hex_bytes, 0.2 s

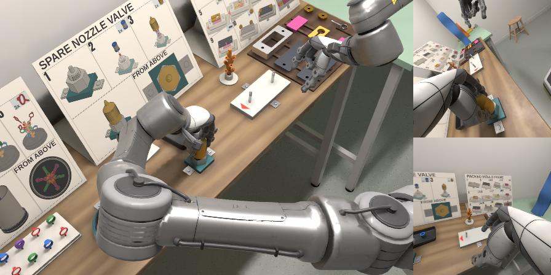R 224 844 875, -46 89 -7, -17 -1 99, 38, tips 12 13 134, 16 88 135, 6 47 80, -11 43 71. L -17 968 756, -1 100 0, -57 0 -82, 29, tips 15 -27 134, 26 -71 135, 6 -73 135, -11 -44 67. Camera 1887, 0 78 63, 100 0 0

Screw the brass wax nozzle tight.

8047FC8018008008009F88008008008008008008008008008008008008048058037F87FBD2ADD780D7A57C87F982F7EC80182E7E68007F97E8
